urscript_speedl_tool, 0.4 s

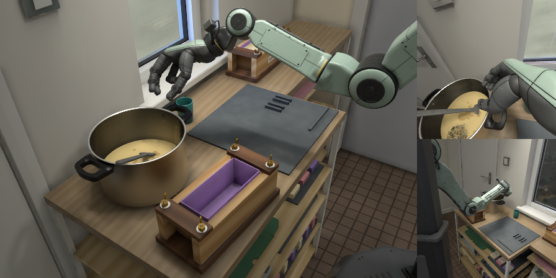R -138 493 876, -46 71 -54, -76 0 65, 36, tips 20 29 148, 31 84 150, 8 84 150, -13 48 80. Base. Camera 703, -3 60 80, 100 4 0

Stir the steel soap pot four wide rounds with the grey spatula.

speedl(in_tool([0.115, -0.041, 0.134, 0.44, -0.21, -0.49]), a=5)
rq_move(176)
set_thumb([0.000, 0.000, 0.000])
set_index([0.000, 0.000, 0.000])
set_middle([0.000, 0.000, 0.000])
set_ring([0.000, 0.000, 0.000])
set_base([0.000, 0.000, 0.000])
